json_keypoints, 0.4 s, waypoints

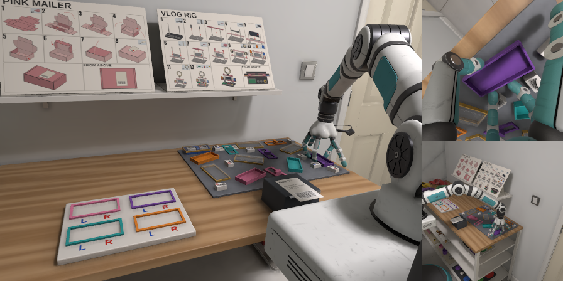R 654 -362 27, 0 0 -100, 9 100 0, 54, tips 0 -35 147, 106 -34 135, 20 29 147, -20 29 147, -106 -34 135. Base. Camera -149 446 453, 87 -36 -34, -37 -93 4
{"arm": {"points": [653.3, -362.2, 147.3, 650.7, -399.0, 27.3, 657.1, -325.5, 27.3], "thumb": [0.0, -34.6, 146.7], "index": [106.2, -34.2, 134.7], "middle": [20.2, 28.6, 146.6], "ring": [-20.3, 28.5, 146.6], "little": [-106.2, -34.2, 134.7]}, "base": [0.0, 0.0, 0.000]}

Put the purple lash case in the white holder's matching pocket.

{"arm": {"points": [653.5, -362.4, 160.0, 651.6, -391.5, 40.0, 656.6, -333.3, 40.0], "thumb": [0.0, -31.7, 145.8], "index": [102.2, -33.2, 137.7], "middle": [19.7, 26.6, 146.0], "ring": [-19.7, 26.6, 146.0], "little": [-102.2, -33.2, 137.7]}, "base": [-0.1, 0.1, 0.000]}
